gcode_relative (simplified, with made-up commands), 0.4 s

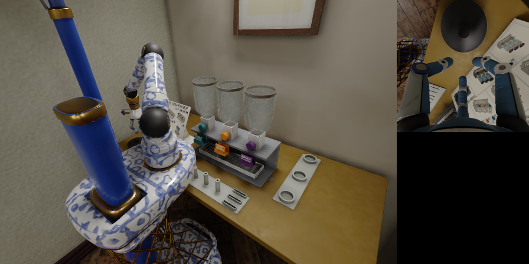R 259 438 115, 0 -1 -100, 100 -8 0, 44, tips 0 -30 146, 26 15 147, -26 15 146. Base. Camera -331 -543 716, 65 56 -52, 61 -79 -8

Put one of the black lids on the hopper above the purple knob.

G91 G1 X-17.9 Y41.3 Z-39.6 A0.0 B0.0 C0.0 S43.8
